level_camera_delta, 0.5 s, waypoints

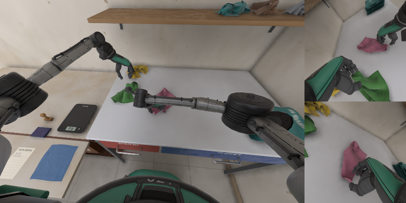R 8 489 355, 0 100 0, 65 0 76, 30, tips 14 25 124, 21 69 126, 4 70 125, -13 70 121, -27 72 109. L -162 368 508, -9 100 -4, -94 -10 -34, 32, tips 15 -23 124, 21 -70 125, 4 -70 125, -12 -71 122, -28 -73 110. Base. Head 6 46. Camera 1353, -1 76 65, 100 1 0

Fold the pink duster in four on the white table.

R499527499500500500501t500500500i500499500m500500500r500500500l500500500 L500500500500500500501t500500500i500500500m500500500r500500500l500500500 B500500500
